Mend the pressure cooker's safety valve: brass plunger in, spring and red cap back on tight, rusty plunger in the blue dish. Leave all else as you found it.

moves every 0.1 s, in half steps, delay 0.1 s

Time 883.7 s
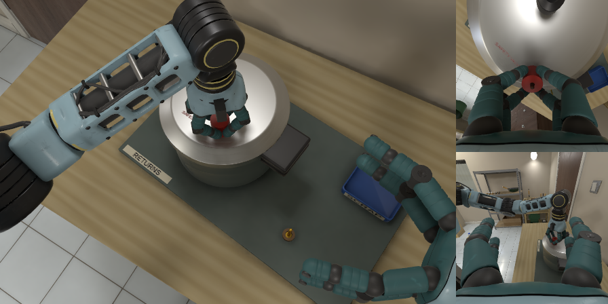C566 R522593277414507551551504586112t519434631i519566631m481566631r481434631e542637196 L489650330500600500598500519008t519512630i519488631m481493630r481508631e425612291

Lr500488494
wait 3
Lr500489495
Lt499496499i500508497m500506497r500494497
Lt499501500i500500499m500497499r500503499
Lt499505500i500495500m500490500r500509500
Lt500505500i500495500m500490500r500510500
Lt500504501i500495501m500490501r500509501
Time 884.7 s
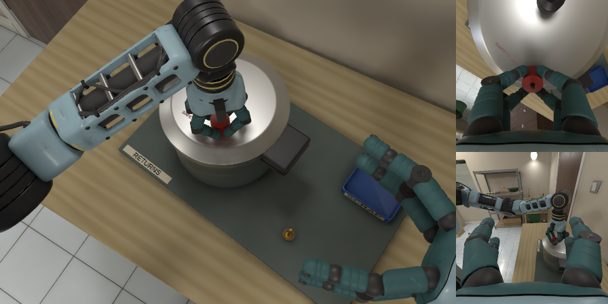C566 R522593277414507551551504586112t519434631i519566631m481566631r481434631e542637196 L489650330500600500598500519015t518516630i519485631m481487630r481513631e425612291

Li500497501m500496501
Li500499500r500501500
hold
Lt500499500m500501500r500499500
Lt500494500i500505500m500506500r500495500
hold
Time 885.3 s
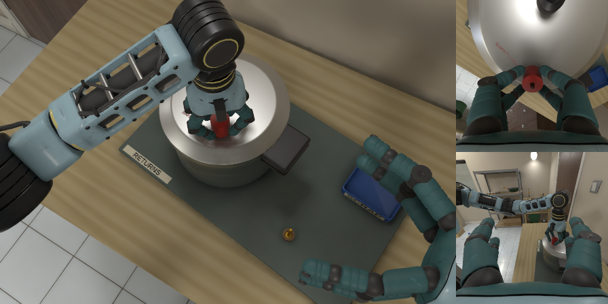C566 R522593277414507551551504586112t519434631i519566631m481566631r481434631e542637196 L489650330500600500598500519018t519517632i519483631m481483631r481518631e425612291

Lt500494500m500506500r500495500
Lt500499499i500505500m500506500r500495500
Li500500499m500506500r500495500
Lm500506500r500495500
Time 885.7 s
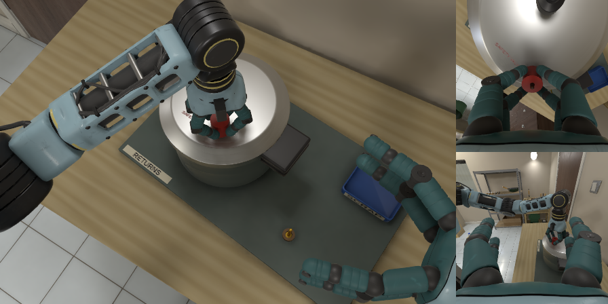C566 R522593277414507551551504586112t519434631i519566631m481566631r481434631e542637196 L489650330500600500598500519012t519514631i519486631m481489632r481512631e425612291

Li500499500m500500499r500494500
Lr500494499
Lm500502499
Lt500495498i500507497m500511496r500493496
Lt500491497i500515494m500518493r500487493
Lt500488496i500519492m500520491r500483491
